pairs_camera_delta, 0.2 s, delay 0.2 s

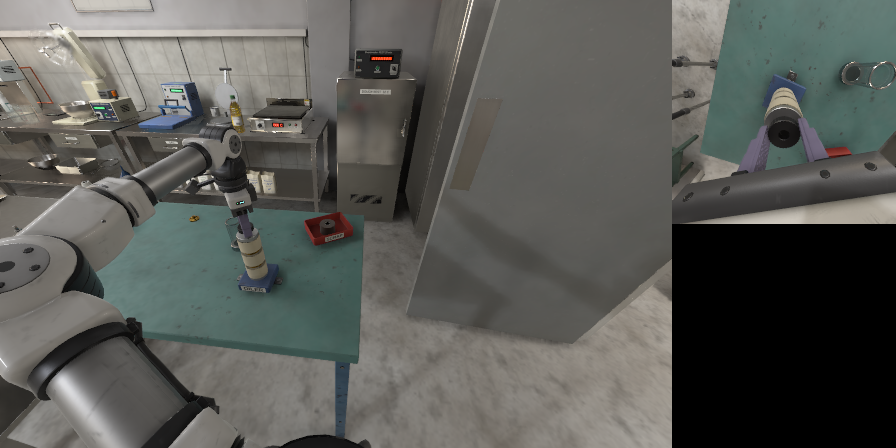R -240 9 641, 0 80 60, -50 -52 69, 39. Base. Camera 599, 0 -80 -60

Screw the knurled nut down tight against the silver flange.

position x=+0 y=+0 z=+0 rotation rx=+0.0 ry=+5.5 rz=+4.1 grip=-10 | base forward=+0 left=+0 turn_left=+0.0
